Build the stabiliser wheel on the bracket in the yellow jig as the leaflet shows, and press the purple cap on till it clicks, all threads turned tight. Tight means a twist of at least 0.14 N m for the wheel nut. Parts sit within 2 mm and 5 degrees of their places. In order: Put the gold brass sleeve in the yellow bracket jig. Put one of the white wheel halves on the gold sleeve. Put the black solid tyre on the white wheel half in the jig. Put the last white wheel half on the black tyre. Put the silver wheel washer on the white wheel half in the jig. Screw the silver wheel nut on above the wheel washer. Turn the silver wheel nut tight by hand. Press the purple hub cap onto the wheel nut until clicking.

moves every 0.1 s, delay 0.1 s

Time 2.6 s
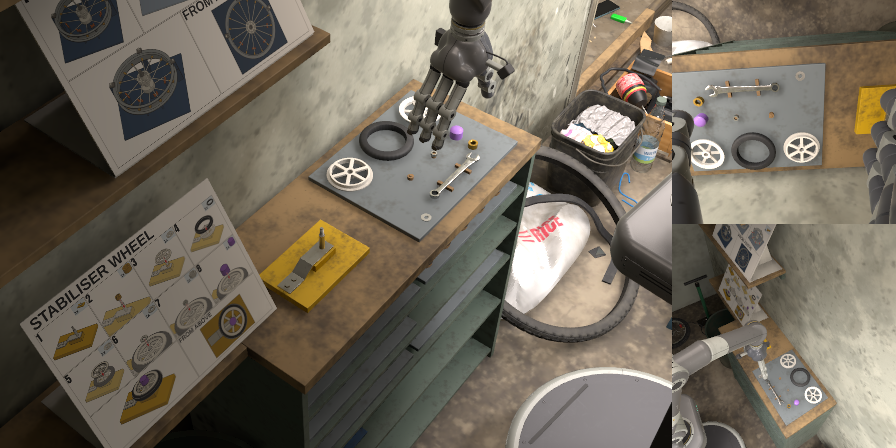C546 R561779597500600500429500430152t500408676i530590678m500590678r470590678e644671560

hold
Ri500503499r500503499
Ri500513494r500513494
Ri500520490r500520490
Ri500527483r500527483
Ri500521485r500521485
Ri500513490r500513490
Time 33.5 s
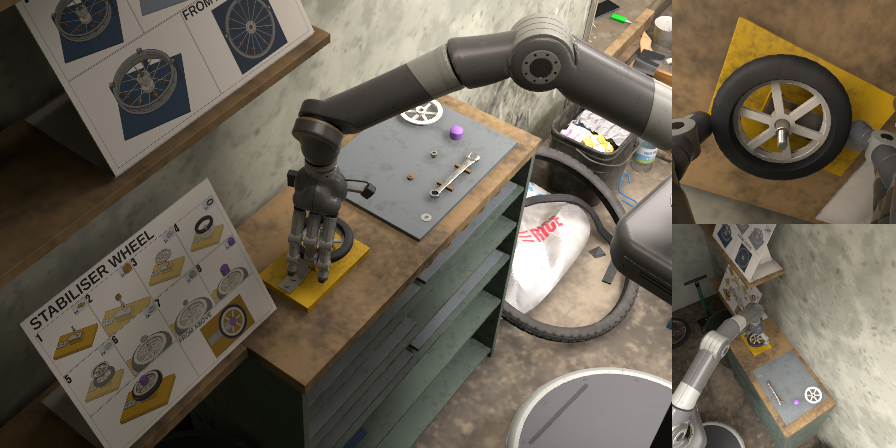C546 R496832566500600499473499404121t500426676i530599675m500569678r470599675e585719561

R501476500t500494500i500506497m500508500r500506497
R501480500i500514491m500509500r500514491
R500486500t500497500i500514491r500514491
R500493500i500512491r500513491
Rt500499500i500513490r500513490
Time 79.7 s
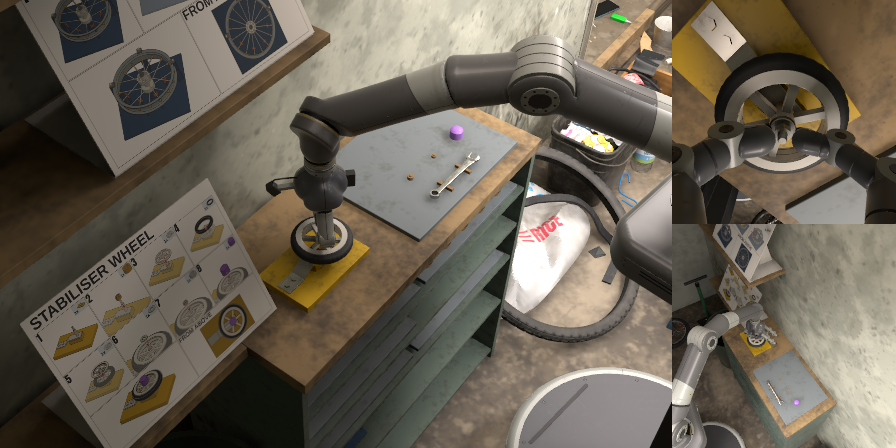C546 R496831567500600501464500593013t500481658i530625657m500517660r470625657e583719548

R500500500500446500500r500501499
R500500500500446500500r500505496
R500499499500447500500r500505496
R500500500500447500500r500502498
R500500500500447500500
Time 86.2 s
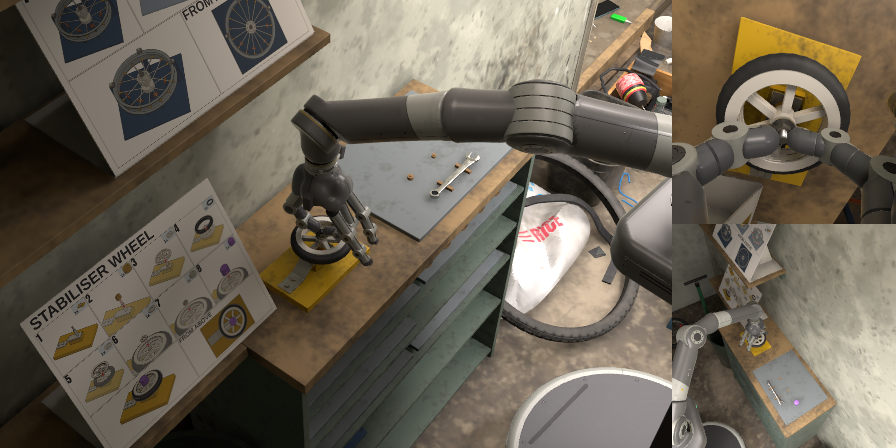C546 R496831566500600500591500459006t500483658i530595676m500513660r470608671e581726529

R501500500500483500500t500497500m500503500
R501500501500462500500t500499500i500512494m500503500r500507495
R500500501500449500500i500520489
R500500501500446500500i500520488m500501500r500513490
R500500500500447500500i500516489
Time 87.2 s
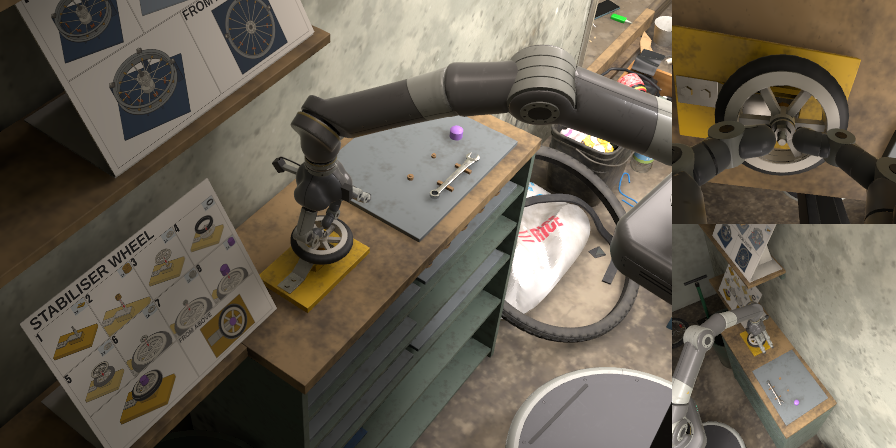C546 R496831567500600500534500594013t500481658i530620661m500517661r470620661e582720543

R499500500500447500500
R500499500500447500500i500501499
R500500500500447500500
R500500500500447500500
R500500500500446500500
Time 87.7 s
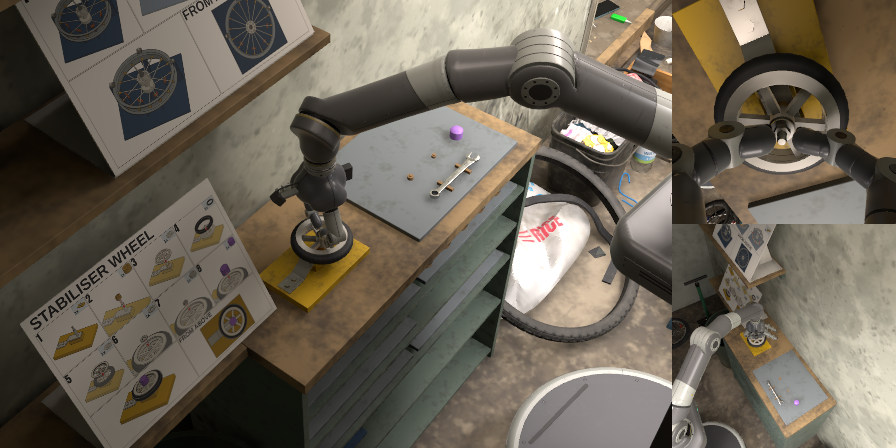C546 R496831567500600500437500578013t500481658i530625657m500517661r470620661e584719551

R499499500499447500500
R500499499500447500500
R500500499500447500500
R500500499500447499500
R501500500500447499500
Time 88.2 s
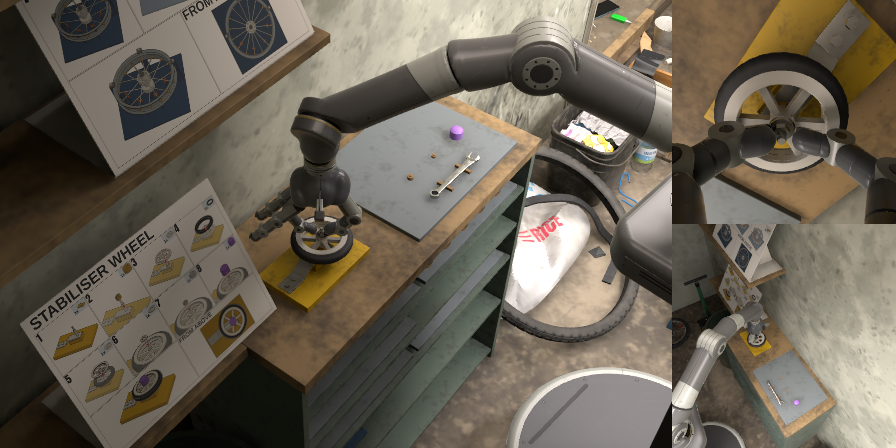C546 R496831566500600500401500486013t500481658i530625657m500517661r470620661e585719559

R500500500500461500500
R501500500500483500500
hold
R500500500
Rt500501500m500499500
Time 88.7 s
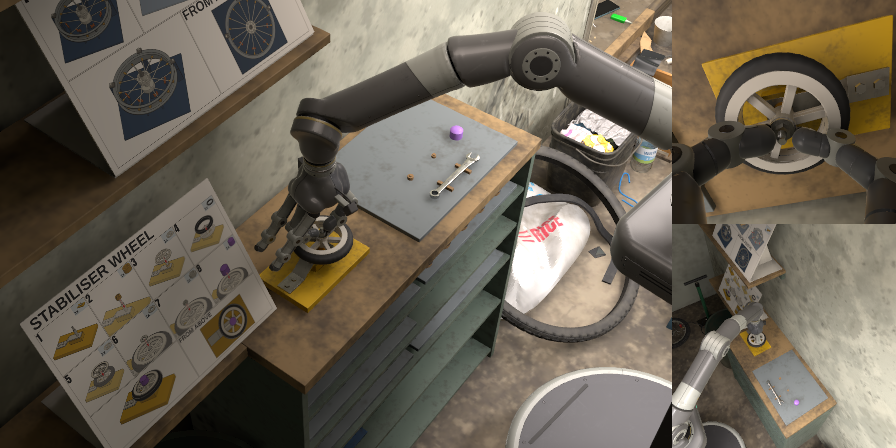C546 R496831566500600500418500443013t500481658i530625657m500517661r470620661e585719561

Rt500505500m500494500
R500500500500502500500
R500500500500503500500t500505500m500494500
R500500500500504500500t500500499m500499499
R500500500500517500500t500505496i500497502m500491494r500502498
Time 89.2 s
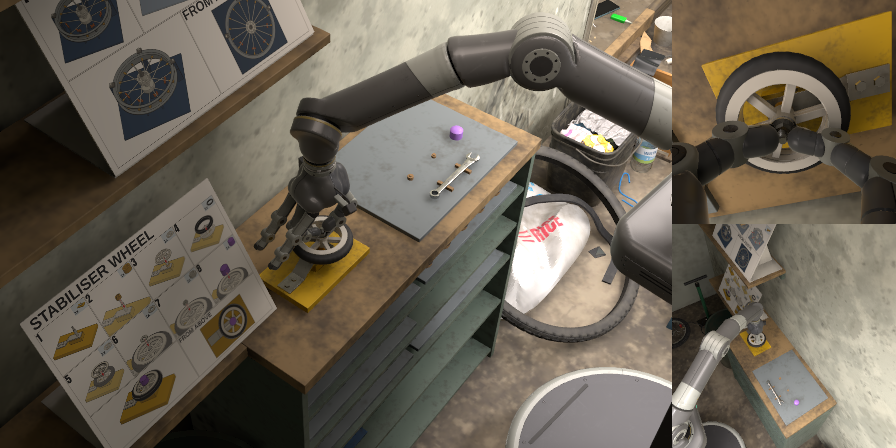C546 R496831566500600500416500446006t500484659i530625657m500513661r470620661e585719561

R500501500500536500500t500509493i500493506m500484489r500499501
R500500500500548500500t500513492i500493506m500479487r500495504
R500500500500552500500i500492506m500480487r500493505
R500500500500552500500i500492506m500479487r500493505
R500500500500551500500i500492506r500492505e498499483
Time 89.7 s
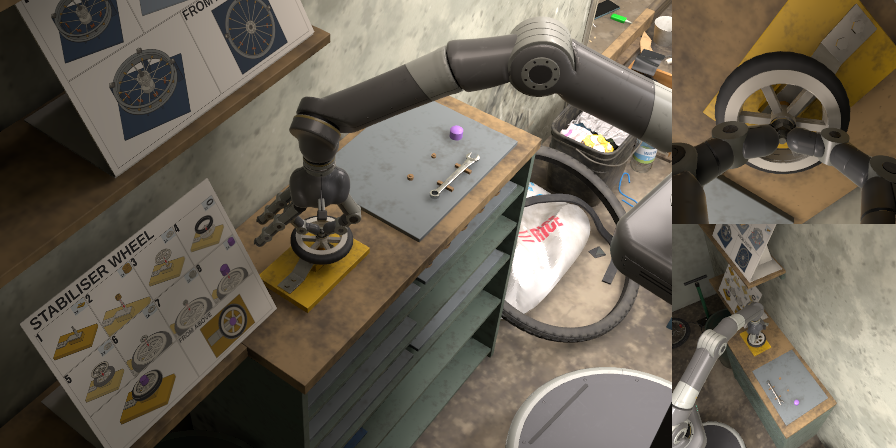C546 R496831567500600500402500520006t500484658i530615665m500512660r470613666e584719555

R500500500501545500500i500492505r500492505
R500500500501537500500i500492505r500492505
R500500500500532500500i500492504r500492504
R500500500500530500500i500492504r500494503
R500500500501529500500i500493504r500495502
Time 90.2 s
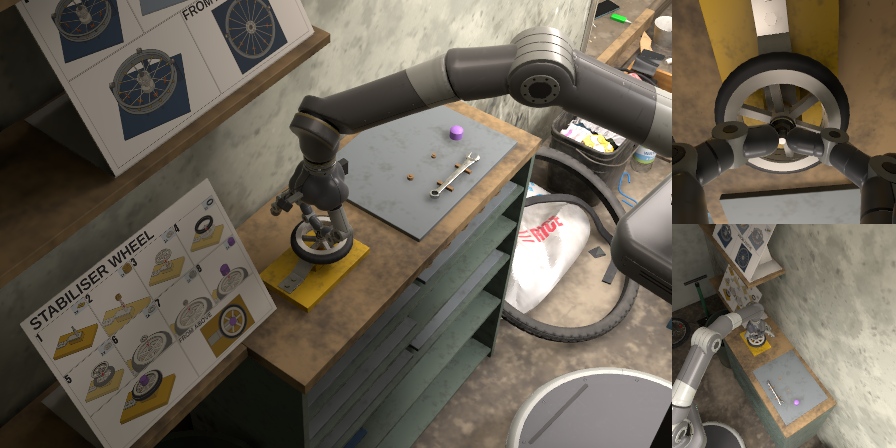C546 R496831567500600499439501579005t500484658i530604672m500512660r470603673e583719550

R500500500501530500500i500493503r500495502
R500500500500522500500
R500500500500510500500
hold
hold
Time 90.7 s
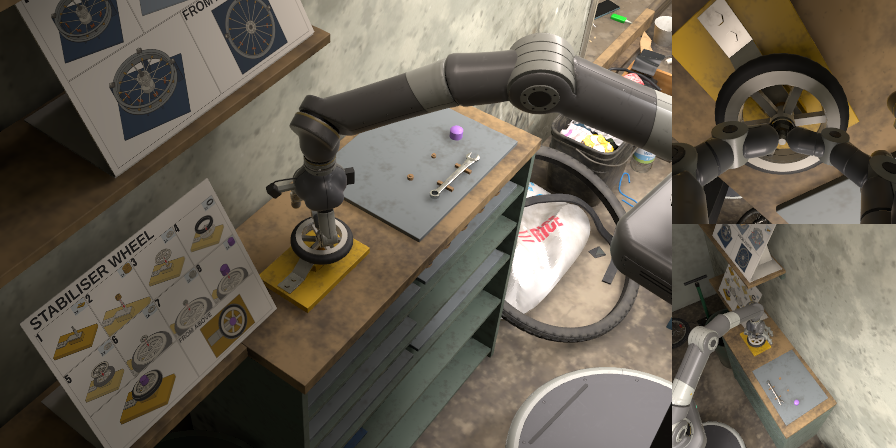C546 R496831567500600500477500597006t500483659i530595676m500513661r470596676e583719546

Rt500510494m500484491
R500498500t500503499m500495498
R500490500t500499500m500501500
R502480502500500500500t500497500m500503500
R509475511500497500500t500496500m500505500
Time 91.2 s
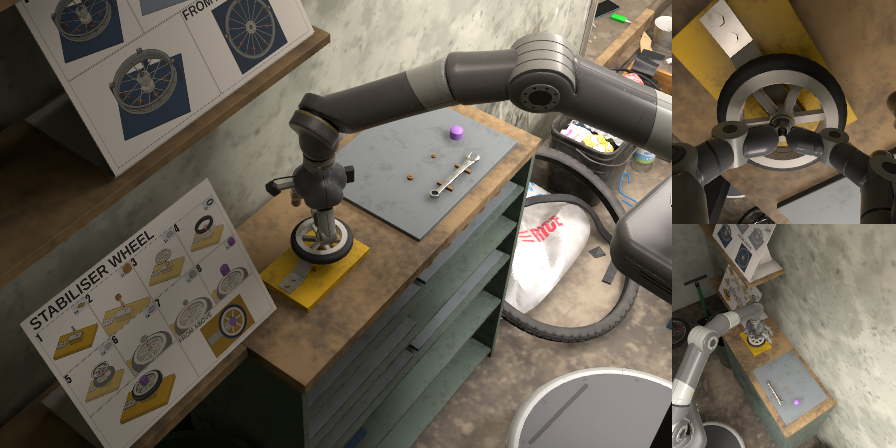C546 R496826567500600500477500597007t500483659i530595676m500513661r470596676e584717546

R518479522500493500500t500489500i500514493m500512500r500514493
R526490532500490500500t500485499i500517491m500516499r500520489
R531500537500488500500t500488499i500517490r500519488
R532504539500487500500i500516489r500513490
R532504540500487499500i500513490r500510492
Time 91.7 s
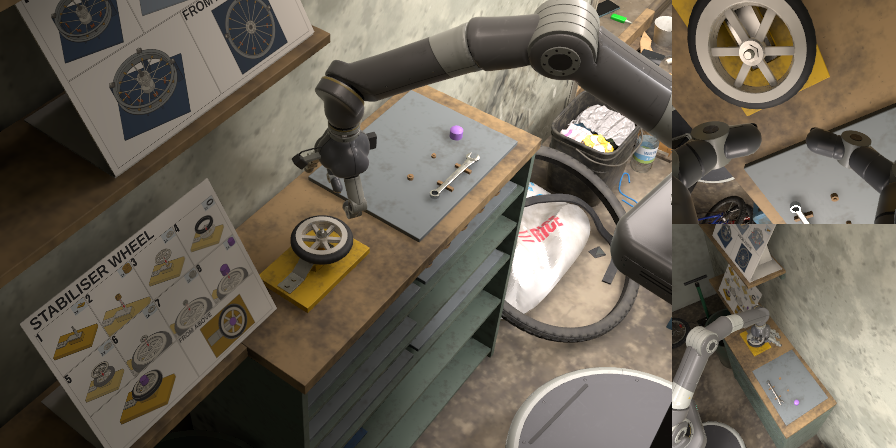C546 R510822584499600500458500591039t500468658i530615665m500530660r470617663e592705555

R533504540500487499500t500499500i500509493r500507494
R533505540500487500500i500505496
R532505539500487500500
R532505539500487499500r500501499
R532504540500488499500r500501499
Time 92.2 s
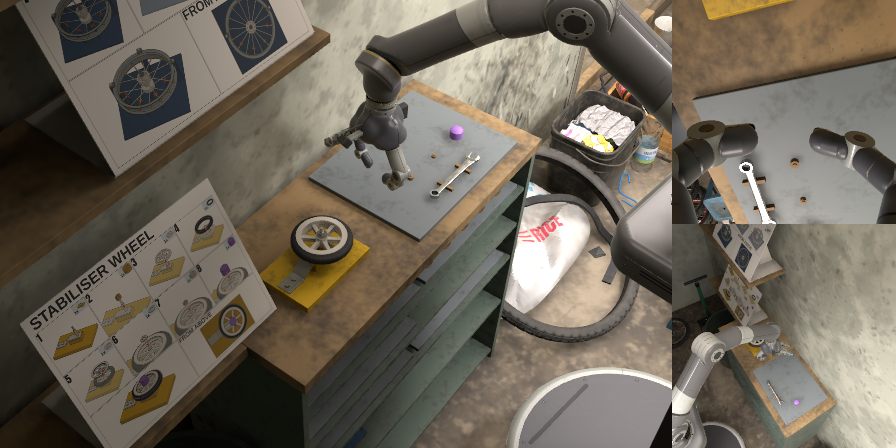C546 R528825606500600500437500577041t500467658i530625657m500531660r470624657e600700568

R533504539500488500500
R533504539500487500500
R533504540500487500500
R532505540500487500500
R532505540500488500500
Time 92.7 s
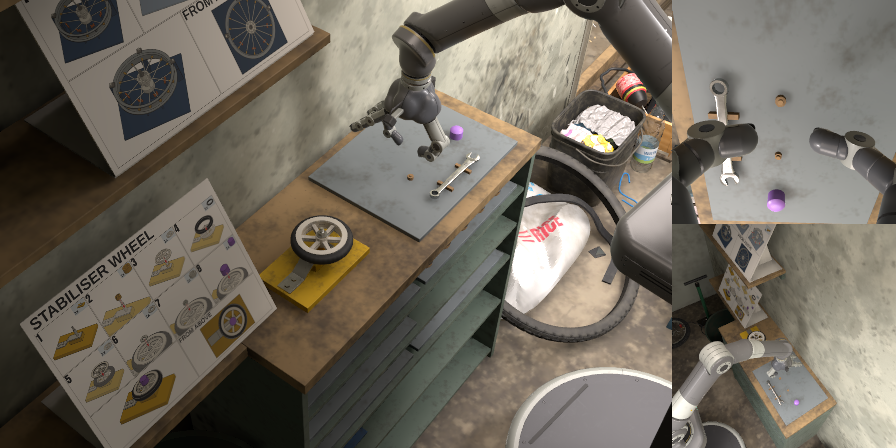C546 R546827627499600500419499559041t500467658i530625657m500531660r470624657e609697581

R532505539500488499500
R533506539500488499500
R532509539500489500500
R531513537500490500500
R527517534500492500500
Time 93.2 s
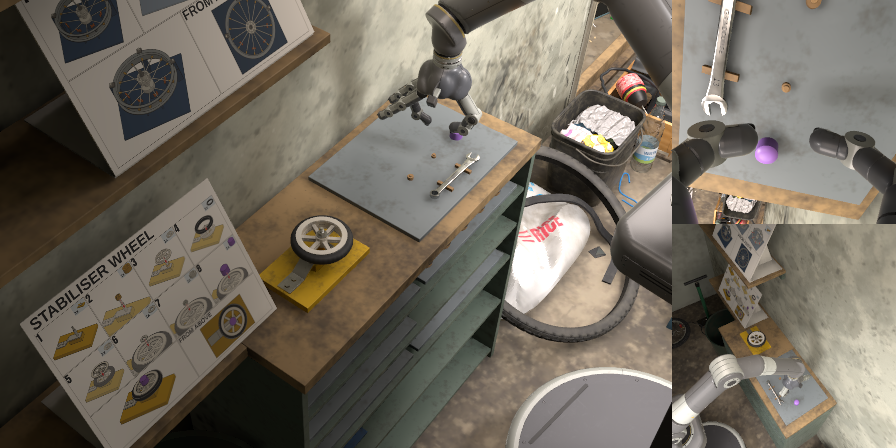C546 R564832648500600500408500539041t500467658i530625657m500531660r470624657e618700594

R522520528501495500500
R516519520
R510514512
R505506505500500500500
hold
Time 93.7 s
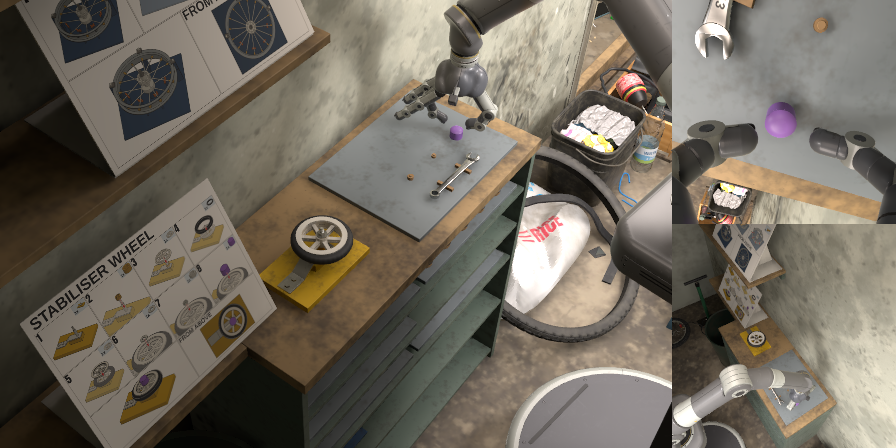C546 R572840658500600500406500535041t500467658i530625657m500531660r470624657e620705602

R500500500
hold
R500502500
R500508500
R500515499
R500517500
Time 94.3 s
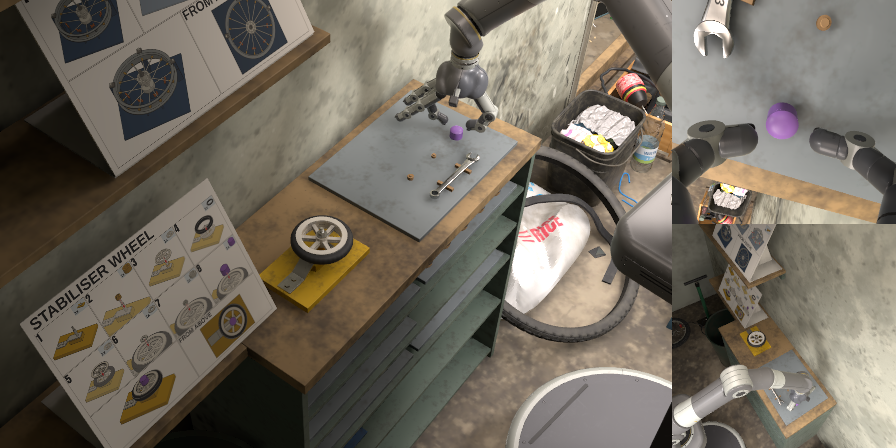C546 R572843658500600500406500535041t500467658i530625657m500531660r470624657e619707603

R500514500
R500508500
hold
hold
hold
Rt500509500m500491500
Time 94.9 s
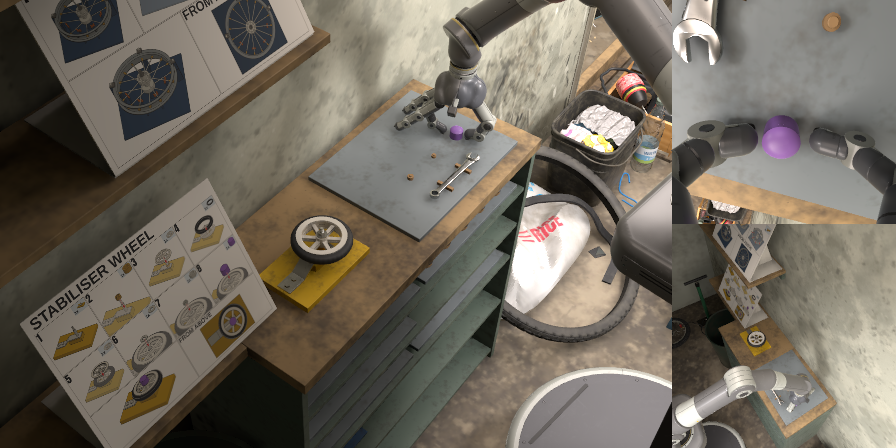C546 R572848658500600500406500535041t500467658i530625657m500531660r470624657e618709604

Rt500513500m500488500
Rt500502500m500499500
Rt500501499i500499501m500497498r500498502
Rt500503497i500495504m500492495r500494505
Rt500508496i500491507m500486493r500493506
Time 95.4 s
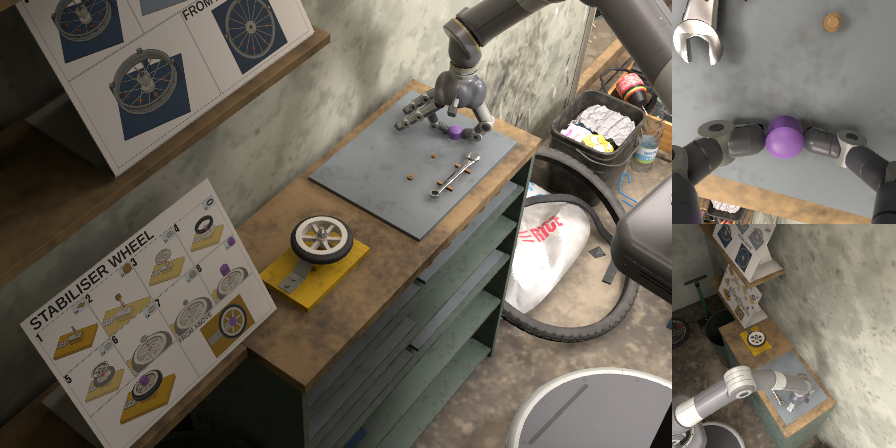C546 R572848658500600500406500535027t500473658i530624658m500524660r470624658e618709604

R500494500i500492506m500488495r500492506
R500484500t500508497i500492506m500488495r500492506
R500470499t500508497i500492505r500492506
R498458498500499500500i500492505m500487495r500492505
R493454491500496500500t500508497i500492505r500492505
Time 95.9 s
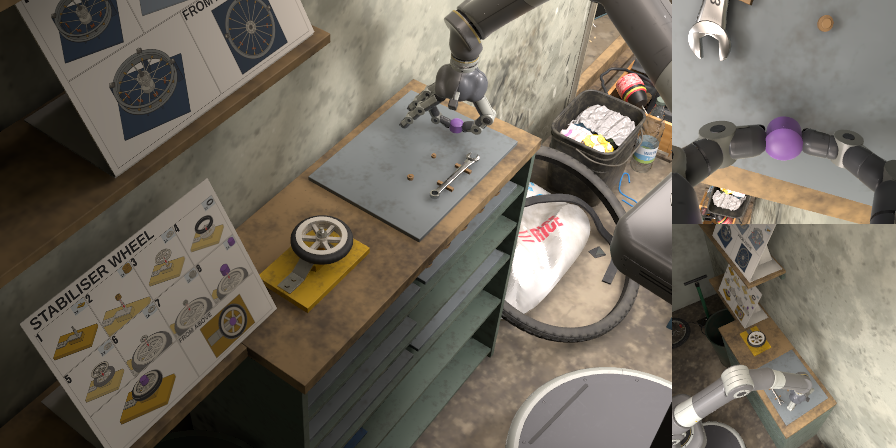C546 R572838658500600500406500535024t500475657i530610668m500522659r470611667e621702600

R485457480500492500500i500492505r500492505
R476468470500488500500i500492505r500492505
R469482463500485499500i500491504r500492504
R467493460499483499500
R466498458499483499500i500495502r500495502
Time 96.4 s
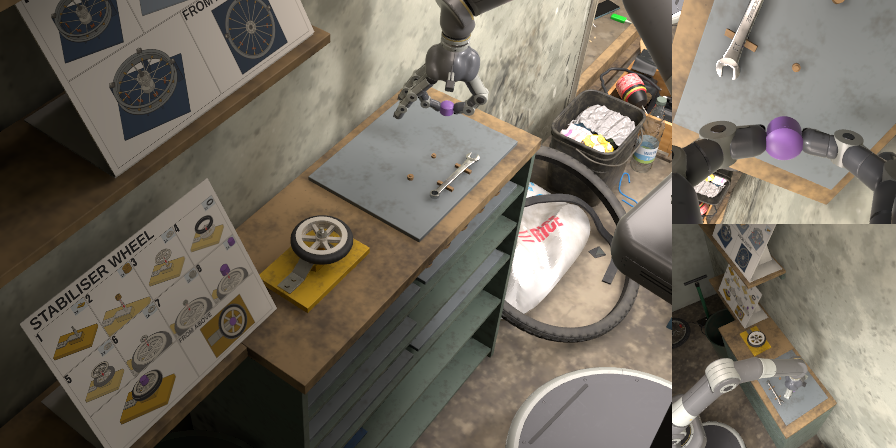C546 R560821643500600500401500515024t500475657i530598675m500522659r470599674e620694590

R466500458500483500500
R465500458500482500500
R465500458500483500500
R466500458500483500500
R466500457500482500500
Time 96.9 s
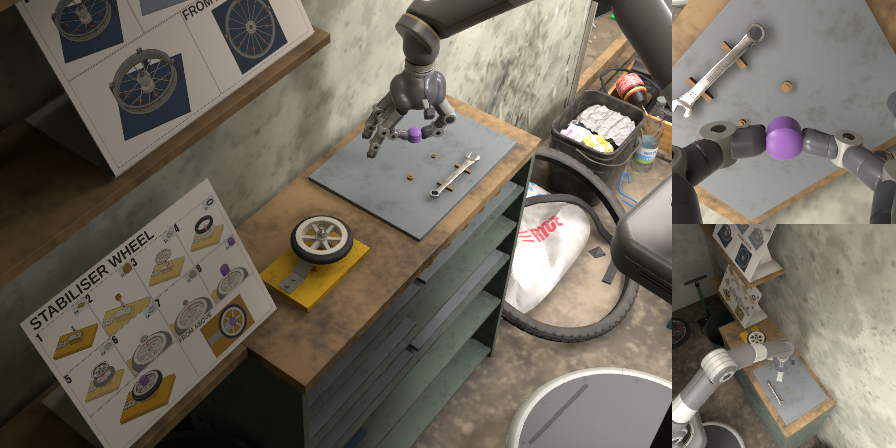C546 R541821620500600500402500481024t500475657i530595676m500522659r470596676e612696583

R466500458499483500500
R465500458499483501500
R466500459500483501500
R466500458500483500500
R466500458500483500500
